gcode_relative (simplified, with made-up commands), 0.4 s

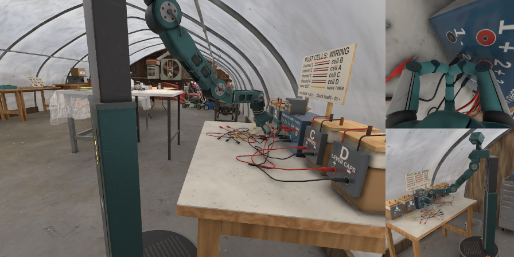R 676 -109 43, 37 -60 -71, -25 -80 54, 1, tips 0 -10 138, 5 3 134, -9 5 138. Base. Camera -233 -694 327, 52 81 -25, 84 -54 2

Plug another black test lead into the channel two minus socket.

G91 G1 X10.2 Y-8.9 Z-0.2 A0.0 B0.0 C0.0 S0.0
M100 (middle) -0.1 -1.0 -1.0
M100 (base) 0.0 0.0 0.1
